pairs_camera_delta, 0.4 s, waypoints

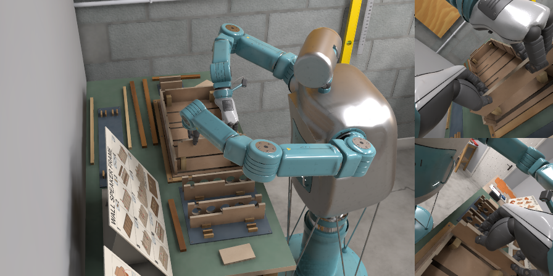R 78 -6 1747, 0 79 61, 18 60 -78, 3, tips 15 34 124, 21 51 125, 3 52 125. L -45 7 1728, 0 76 65, 20 64 -74, 3, tips 16 -38 124, 20 -55 125, 6 -56 125. Base. Camera 1197, 1 -79 -61

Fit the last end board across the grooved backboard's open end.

R: position x=+0 y=-6 z=-5 grip=-3 thumb thumb_x=+5 thumb_y=+32 thumb_z=-16 index index_x=-3 index_y=-21 index_z=-11 middle middle_x=+2 middle_y=-12 middle_z=-7 | L: position x=+0 y=-6 z=-5 rotation rx=+0.0 ry=+0.3 rz=+0.2 grip=-3 thumb thumb_x=+4 thumb_y=-30 thumb_z=-15 index index_x=-1 index_y=+23 index_z=-12 middle middle_x=-1 middle_y=+12 middle_z=-7 | base forward=+0 left=+0 turn_left=+0.0
